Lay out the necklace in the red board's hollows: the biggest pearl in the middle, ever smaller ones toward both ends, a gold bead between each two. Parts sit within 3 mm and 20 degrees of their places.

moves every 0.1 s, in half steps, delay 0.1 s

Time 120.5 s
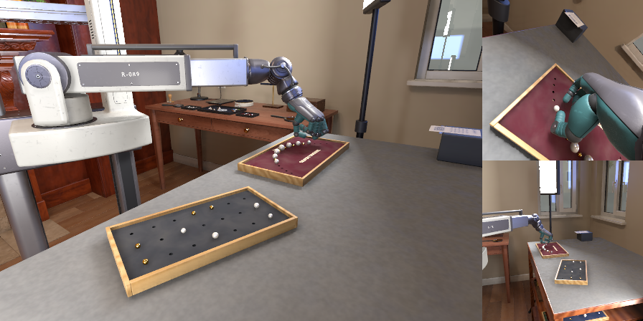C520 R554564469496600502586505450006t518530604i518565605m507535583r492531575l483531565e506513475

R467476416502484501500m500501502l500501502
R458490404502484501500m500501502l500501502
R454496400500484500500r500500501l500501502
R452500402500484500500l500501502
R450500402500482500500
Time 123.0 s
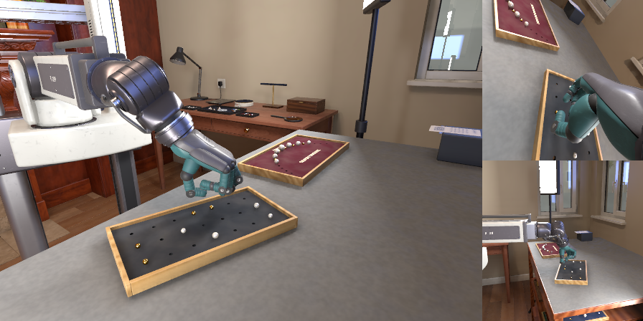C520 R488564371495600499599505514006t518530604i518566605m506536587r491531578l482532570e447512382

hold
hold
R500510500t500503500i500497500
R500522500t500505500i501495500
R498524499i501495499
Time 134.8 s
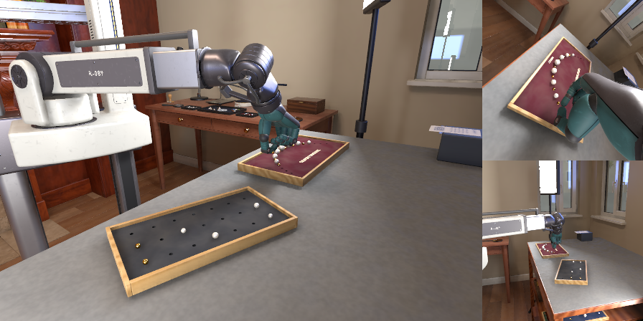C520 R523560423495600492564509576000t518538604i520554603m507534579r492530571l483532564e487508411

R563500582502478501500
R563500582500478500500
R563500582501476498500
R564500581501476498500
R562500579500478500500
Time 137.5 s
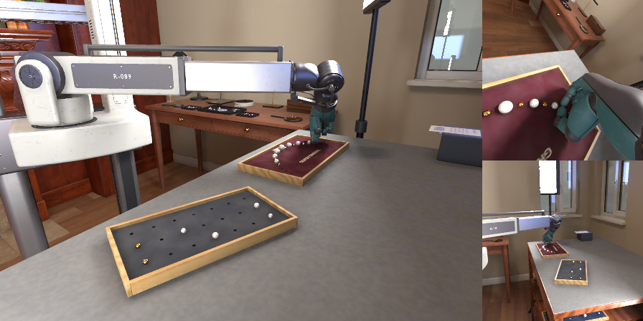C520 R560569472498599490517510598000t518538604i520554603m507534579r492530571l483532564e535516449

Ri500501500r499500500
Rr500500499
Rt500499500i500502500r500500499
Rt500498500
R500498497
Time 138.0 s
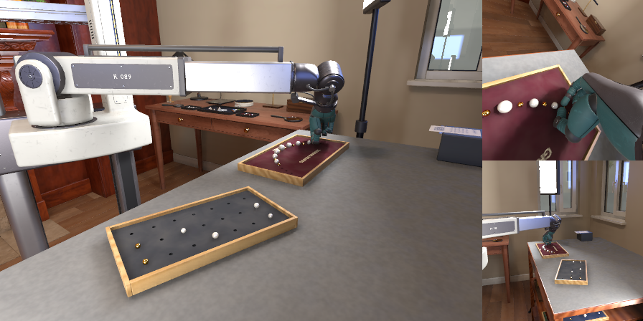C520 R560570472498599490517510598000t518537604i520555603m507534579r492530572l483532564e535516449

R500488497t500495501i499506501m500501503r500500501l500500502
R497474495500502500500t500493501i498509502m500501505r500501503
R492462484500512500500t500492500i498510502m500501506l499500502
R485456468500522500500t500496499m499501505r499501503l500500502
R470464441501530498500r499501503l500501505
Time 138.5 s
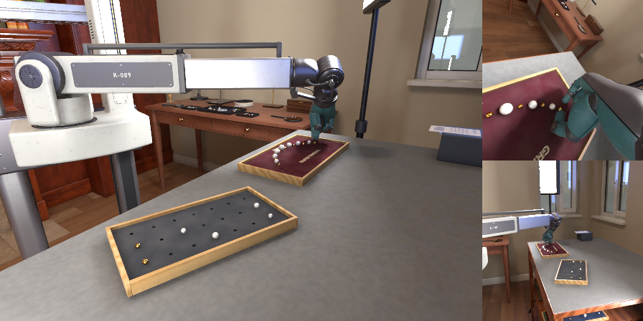C520 R559565471498599490520510597006t518529605i518564605m507535583r492531575l482531566e533512448

R457476418501536498500t500501500
R452488406501538498500m500501501l500501502
R453496405500538500500l500500502
R453500405500536500500l500500501
R453500405500536500500
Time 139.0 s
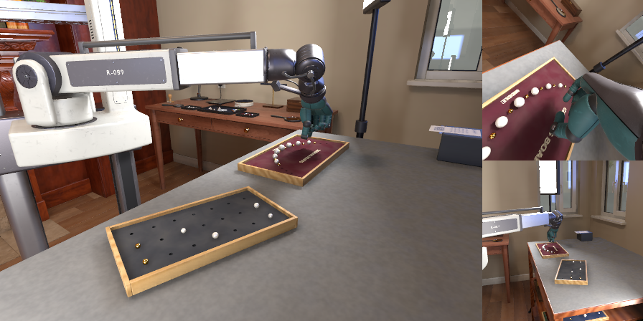C520 R549559451496600492550509586009t518528604i518567605m506536587r491532578l482532569e516508432

R451500403500536500500
R450500405498538499500
R452500406500538497500
R452500406501536498500
R453500405500536500500
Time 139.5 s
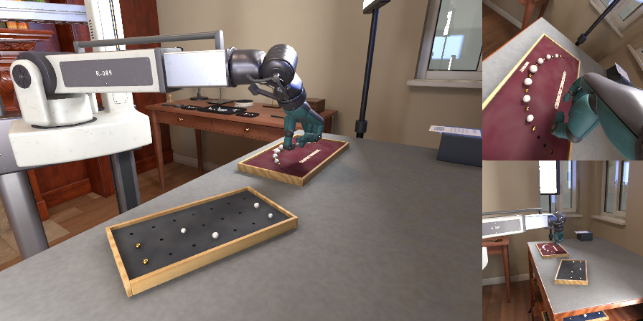C520 R536560426495600494576507565009t518528604i518567605m506536587r491532578l482532570e496508415

R451500403500536500500
R451500403500538500500
R453500405498538499500
R453500405498536499500
R451500403500536500500
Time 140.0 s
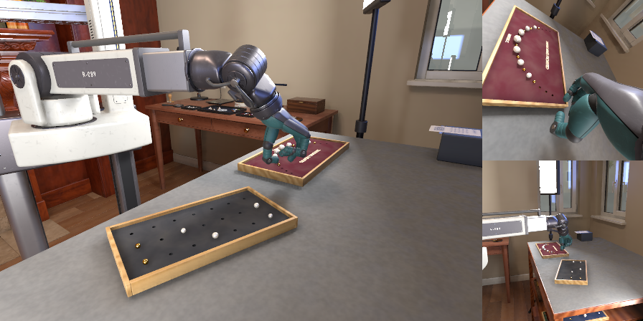C520 R524560402495600497593506536009t518528604i518567605m506536587r491532578l482532570e480509400

R450502405500538500500
R453504407500538500500
R459510417499534502500
R466514430499532502500
R477518454498528499500
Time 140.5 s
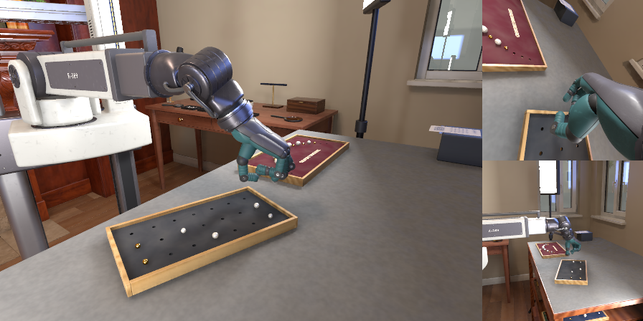C520 R512561378495600500600505504009t518528604i518567605m506536587r491532578l482532570e467510387

R489520476498522499500
R496514489500514500500
hold
hold
hold
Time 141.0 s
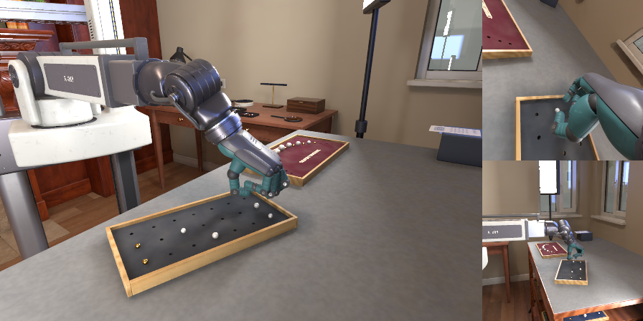C520 R509564372495600501599505486009t518528604i518567605m506536587r491532578l482532570e464513386

R498510499t499504500i500496499
R498522499t500505500i501495499
R498524499i501495499
R500520497i500495499
R500512497t500502500i500495499
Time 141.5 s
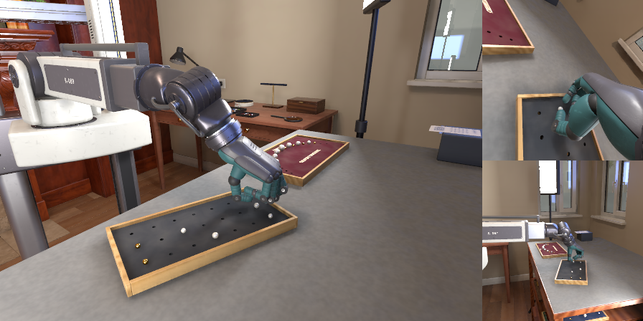C520 R509568372495600501599505487002t518532604i519563605m506536587r491532578l482532570e463515386

R500506497i501495499
Rt500503500i501496499
R498502499t500503500i501496499
Rt500504500i500496499
Rt500501498i500499499m500499499r500499498
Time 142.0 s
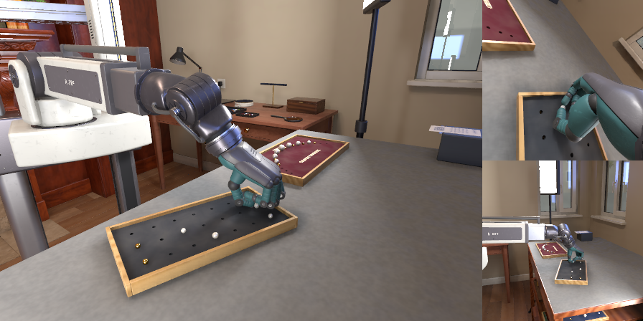C520 R509570372495600501599505487000t518536604i520556603m506536587r491532578l482532570e463517386

R500500497i500499499m500498496r500499496l501500498
R500498497t500502498i500497498l501499497
Ri500497499m500498496r500499496l501499497
R500496497m500499496r500499496l501500497
R500496497t500502499m500499496r500499496
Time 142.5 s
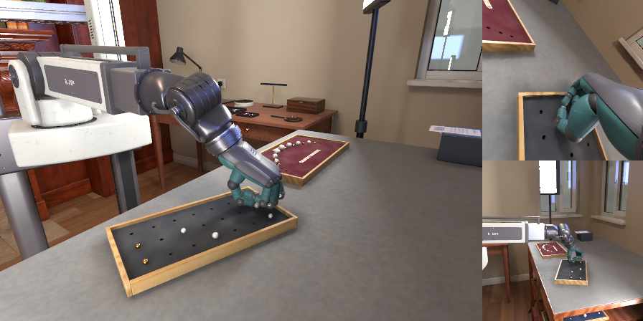C520 R509569372495600501599505487000t518537604i519555603m506535583r491531575l482531567e464517386

R498494499r500499496l501500498
R498492499
R500488497
R500482497
R498480499
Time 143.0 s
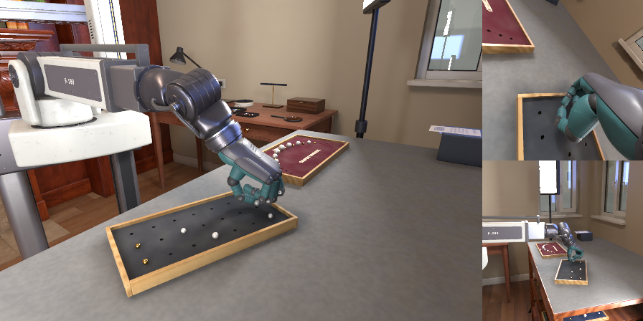C520 R509567372495600501599505487000t518537604i519555603m506534579r491530572l483531563e464515386

R498486499
hold
hold
hold
R502488507500496500500
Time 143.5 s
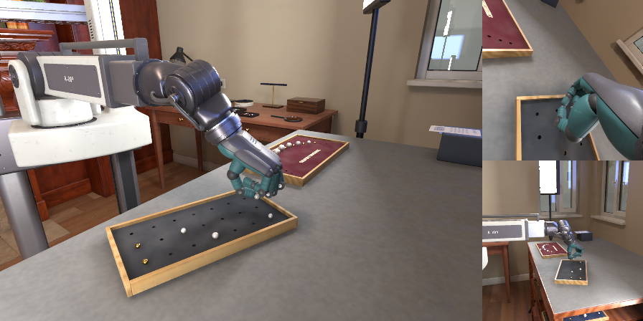C520 R509565372495600501599505487000t518537604i519555603m506534579r491530572l483531563e463513386

R508476519500492500500
R518476542500490500500
R525482565500490500500
R531488580500488500500
R533494584500488500500
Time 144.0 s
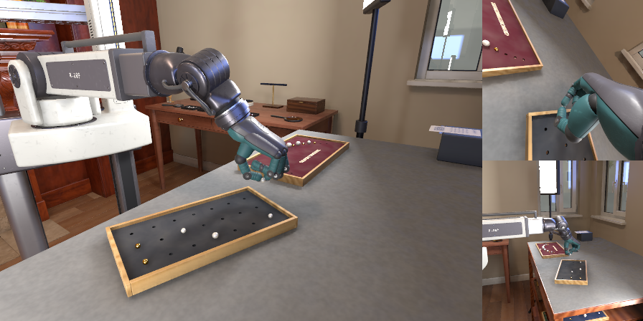C520 R513560383495600500600505494000t518537604i519555603m506534579r491530572l483531563e466509392

R533500587500488500500
R534500590501488498500
R535500588503488500500
R535502586503486500500
R530508579501488498500
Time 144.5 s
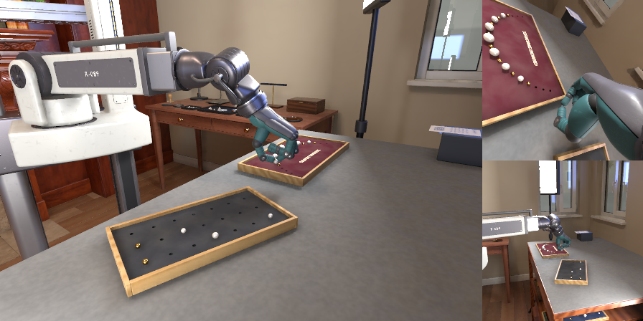C520 R522560406495600499600505505000t518537604i519555603m506534579r491530572l483531563e473509409

R525516568501490498500
R519524548501490498500
R513530528503490500500
R506530512
R502526501
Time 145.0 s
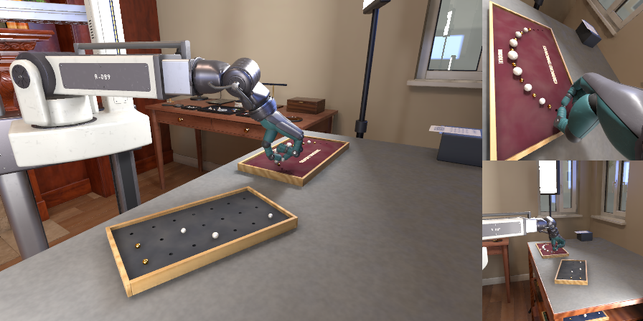C520 R527565420495600499599505515000t518537604i519555603m506534579r491530572l483531563e479513420

R500518497500500500500
R498514496
hold
hold
hold
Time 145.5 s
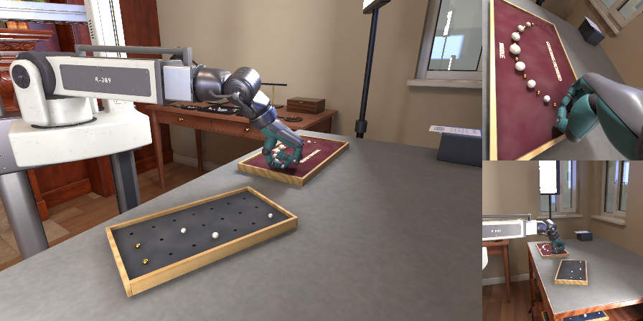C520 R527569420495600499599505515000t518537604i519555603m506534579r491530572l483531563e479517420

R500500497t500500499i501498499r500500499
R500502497t500500499i500500499r500500499l500500499
Rt500499500i500501500r499500500l499500500
Rr499500500l500500501
Rt500498500i500501501r500500501l501500501
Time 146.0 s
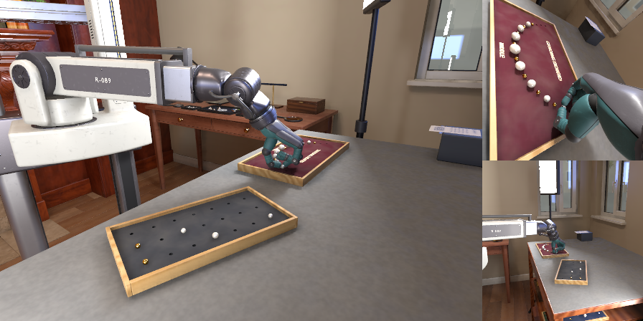C520 R527569420495600499599505515000t518537604i519556603m506534579r491530571l482531563e479517420

Rt500498500i499502501r501500500l501500500
R500498497t500498500i499503501
R500488497t500495500i499506501m500500501l500500501
R497476495t500493501i499509502m500501503r500501503l500501502
R492462484500504500500t500494501i499508501m500501505l500500504
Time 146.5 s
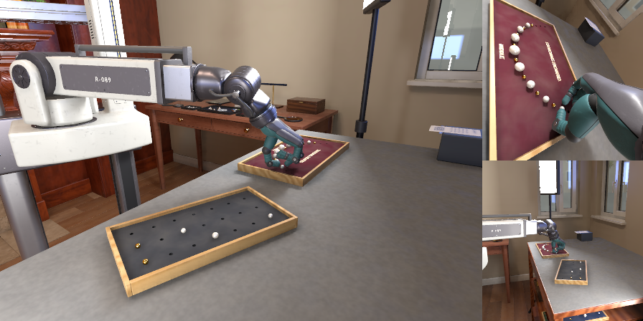C520 R527568420495600499599505515000t518532604i519561604m506534580r492530572l482531564e479516420

R483458466500508500500t500497500r500501503l500500504
R471464439500510500500m500501503r500501503l500501505
R459478417500510500500t500501500m500501503l500501502
R453490405500512500500m500501502l500501502
R451498403500512500500m500501502r499500501l500501502
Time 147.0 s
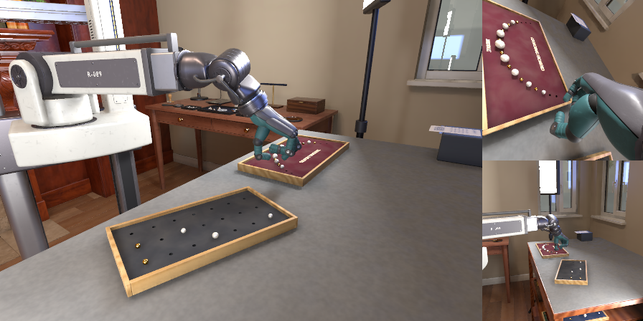C520 R520560406495600499600505507009t518528604i518567605m506535586r492531577l482531569e474509412

R451500403500512500500
R451500401499512502500
R452500402499512502500
R453500405499512502500
R451500403500510500500
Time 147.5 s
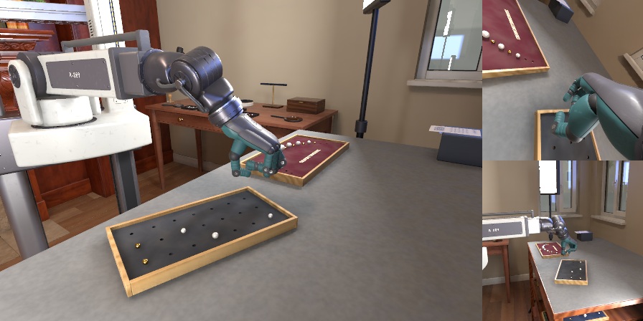C520 R508559381495600500600505496008t518529604i518567605m506536587r491531578l482532570e463509394

R450500402500510500500
R451502401499512502500
R453504405499512502500
R459510417499512502500
R466516433499510502500
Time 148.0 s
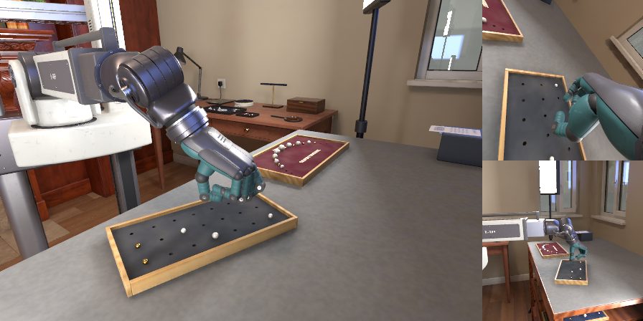C520 R495560356495600501599505486008t518529604i518567605m506536587r491531578l482532570e453509375

R477520454499508502500
R489520476500508500500
R496512489
hold
hold
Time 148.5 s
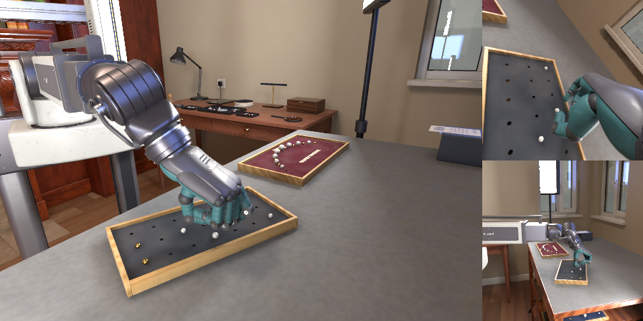C520 R491564348495600501598505480008t518529604i518567605m506536587r491531578l482532570e450513368

hold
R498512499t500503500i500497500
R498524499t500505499i501495499
R498526499
R501520498t500503500i501495499
R500512497i500495499
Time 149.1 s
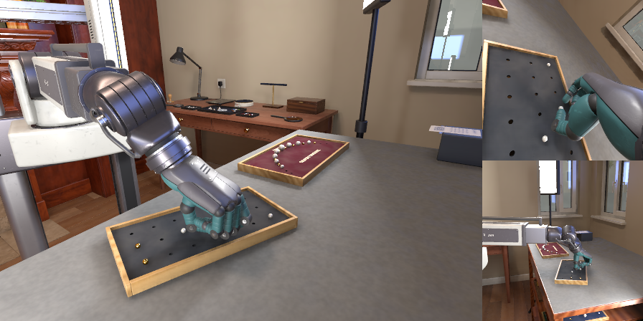C520 R491568348495600501598505480002t518533604i519563604m506536587r491531578l482532570e450516368

R500506497t500501500
R498502499t500502500i501496499
R500502500t500503500i501496499
Rt500504500i501496499
Rt500499500i500498500
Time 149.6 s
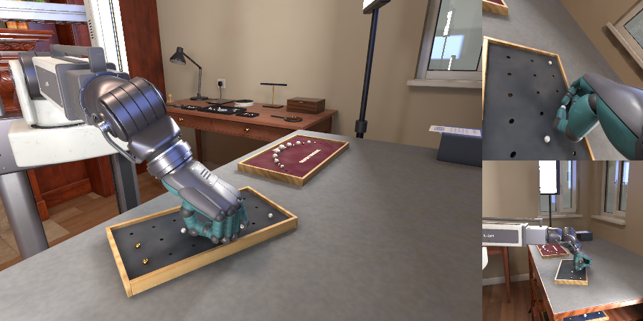C520 R491570348495600501598505480000t518536604i520556603m506536587r491531578l482532570e450517368

R500500497t500501498i500499499m500500499r500500498l501500499
R500498497i500499499m500499496r501499496l501500497
Rt500504499i500498499m500498496l502499496
R498496499m500498496r500499496l501499496
Rm500498496r500499496l501500497
